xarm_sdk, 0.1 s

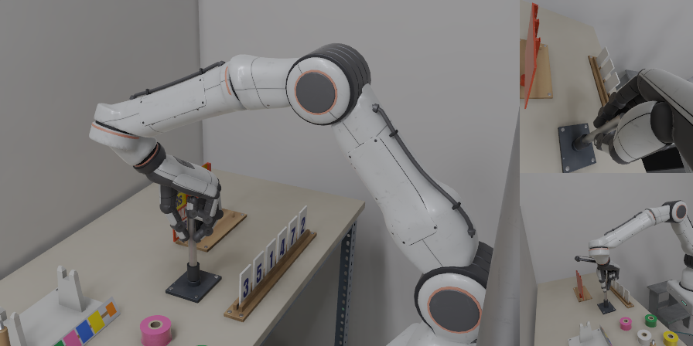R 623 45 135, 1 -1 -100, -36 -93 1, 4, tips 21 52 176, 34 79 179, 8 75 177, -15 61 79, -31 59 72. Base. Camera -256 761 771, 63 -66 -41, -72 -69 1
arm.set_servo_cartesian([623.1, 44.7, 134.9, 179.6, -0.7, -21.0])
arm.set_gripper_position(23)
arm.move_thumb(20.7, 52.3, 175.8)
arm.move_index(33.7, 79.3, 178.9)
arm.move_middle(7.7, 75.3, 177.1)
arm.move_ring(-14.7, 60.6, 79.3)
arm.move_little(-31.3, 59.4, 72.4)
base.move(0.0, 0.0, 0.0)

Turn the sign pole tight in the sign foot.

arm.set_servo_cartesian([624.4, 45.7, 134.9, 179.7, 0.0, -46.6])
arm.set_gripper_position(0)
arm.move_thumb(27.8, 74.5, 167.9)
arm.move_index(29.8, 61.1, 171.6)
arm.move_middle(7.6, 67.0, 173.1)
arm.move_ring(-14.6, 60.7, 79.0)
arm.move_little(-30.6, 59.4, 72.5)
base.move(0.1, 0.0, 0.0)
